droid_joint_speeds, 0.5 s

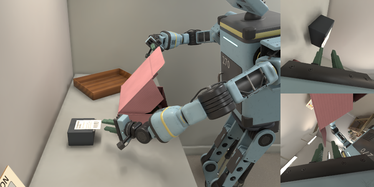R joints 52 68 -44 101 -18 62 51, 427 -236 325, 4 100 -1, -76 3 -65, 28. L joints 89 32 -123 67 -84 -29 99, 680 179 105, 80 -57 -20, 25 1 97, 28. Torso joints 500. Base. Camera 606 1121 713, -7 -90 -43, -100 6 4

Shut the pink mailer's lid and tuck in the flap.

[0.17, -0.17, -0.09, 0.08, -0.15, -0.19, 0.27, 1.00, -0.09, -0.28, -0.07, -0.46, -0.24, -0.05, 0.41, 1.00, 0.000, 0.000, 0.000, 0.000]
